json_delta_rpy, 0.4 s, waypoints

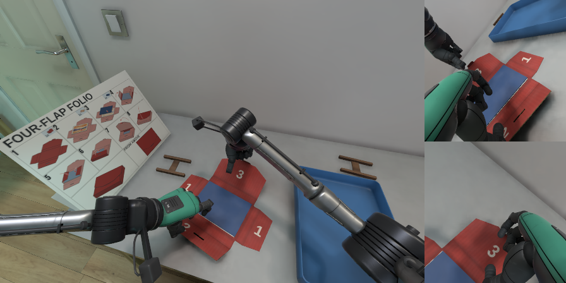R 518 -27 845, -19 6 -98, 94 -26 -20, 32, tips 15 14 109, 15 79 111, 6 44 74, -10 40 66, -21 39 60. L 328 70 835, 9 -14 -99, -63 76 -17, 31, tips 12 -15 109, 15 -80 110, 6 -43 74, -10 -40 66, -21 -39 59. Base. Head 4 38. Camera 133 7 1317, 72 6 -70, 7 -100 -1

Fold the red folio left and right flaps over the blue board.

{"right": {"position": {"x": -37.0, "y": -18.8, "z": -4.2}, "rotation": {"roll": 1.0, "pitch": -4.1, "yaw": 14.0}, "grip": 0.35, "thumb": {"thumb_x": -0.1, "thumb_y": -1.0, "thumb_z": 0.4}, "index": {"index_x": -0.2, "index_y": 0.9, "index_z": -1.2}, "middle": {"middle_x": 0.0, "middle_y": 0.0, "middle_z": 0.1}, "ring": {"ring_x": 0.0, "ring_y": 0.0, "ring_z": 0.2}, "little": {"little_x": -0.1, "little_y": -0.1, "little_z": -0.9}}, "left": {"position": {"x": 61.5, "y": 21.8, "z": -6.7}, "rotation": {"roll": -0.3, "pitch": 0.0, "yaw": -13.4}, "grip": 0.34, "thumb": {"thumb_x": 2.1, "thumb_y": 1.7, "thumb_z": 0.9}, "index": {"index_x": 0.0, "index_y": 0.4, "index_z": 0.6}, "middle": {"middle_x": 0.0, "middle_y": 0.0, "middle_z": 0.1}, "ring": {"ring_x": -0.1, "ring_y": 0.2, "ring_z": -0.6}, "little": {"little_x": 0.7, "little_y": -0.1, "little_z": 0.2}}, "base": {"forward": -0.1, "left": -0.2, "turn_left": 0.0}}
